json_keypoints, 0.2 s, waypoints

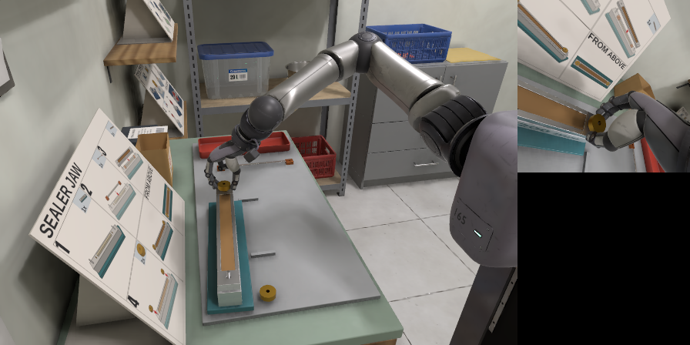R 495 -316 89, -1 0 -100, 89 -46 -1, 29, tips 12 18 105, 20 59 106, 5 60 106, -8 36 47. Base. Camera 525 413 544, -13 -85 -51, -99 16 -1
{"arm": {"points": [495.6, -316.4, 209.1, 472.7, -304.9, 89.3, 516.5, -327.3, 88.9], "thumb": [12.4, 18.0, 104.6], "index": [20.2, 59.1, 105.6], "middle": [5.3, 60.4, 105.8], "ring": [-8.4, 36.1, 46.8]}, "base": [0.0, 0.0, 0.000]}

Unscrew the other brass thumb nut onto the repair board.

{"arm": {"points": [496.5, -316.8, 209.4, 482.8, -290.3, 89.7, 508.8, -341.6, 89.2], "thumb": [12.5, 14.0, 104.6], "index": [20.2, 64.9, 105.5], "middle": [5.3, 64.1, 105.7], "ring": [-8.4, 34.1, 51.8]}, "base": [0.1, 0.1, 0.000]}
